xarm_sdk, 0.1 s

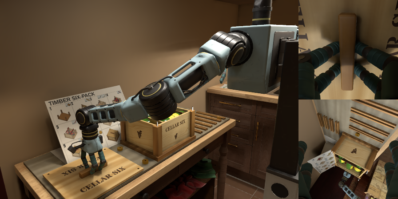R 422 -317 297, 35 57 -74, -87 -9 -48, 112, tips 19 -66 131, 19 65 131, -19 66 131, -19 -66 131. L 439 546 42, 0 0 -100, 100 2 0, 13, tips 19 13 130, 19 -16 131, -19 -16 131, -19 14 131. Base. Camera -273 914 533, 69 -67 -27, -70 -71 -3
right.set_servo_cartesian([421.6, -317.0, 297.0, -147.2, 28.0, -67.3])
right.set_gripper_position(850)
right.move_thumb(19.0, -65.7, 131.1)
right.move_index(18.6, 65.5, 131.4)
right.move_middle(-18.6, 65.7, 131.3)
right.move_ring(-18.6, -65.6, 131.4)
left.set_servo_cartesian([438.6, 546.2, 42.5, -179.9, -0.1, 91.3])
left.set_gripper_position(100)
left.move_thumb(18.8, 13.4, 130.0)
left.move_index(18.6, -15.9, 130.7)
left.move_middle(-18.6, -15.8, 130.6)
left.move_ring(-18.6, 13.6, 130.6)
base.move(0.0, 0.0, 0.0)

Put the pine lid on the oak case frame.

right.set_servo_cartesian([421.1, -317.3, 297.1, -147.1, 28.0, -67.2])
right.move_thumb(19.0, -65.7, 131.7)
right.move_index(18.6, 66.4, 131.5)
right.move_middle(-18.6, 66.3, 131.4)
right.move_ring(-18.6, -66.2, 131.6)
left.set_servo_cartesian([438.4, 545.8, 97.3, -180.2, 0.1, 91.3])
left.set_gripper_position(0)
left.move_thumb(18.8, -10.7, 116.1)
left.move_index(18.6, 22.0, 106.0)
left.move_middle(-18.6, 21.2, 106.5)
left.move_ring(-18.6, -23.6, 105.4)
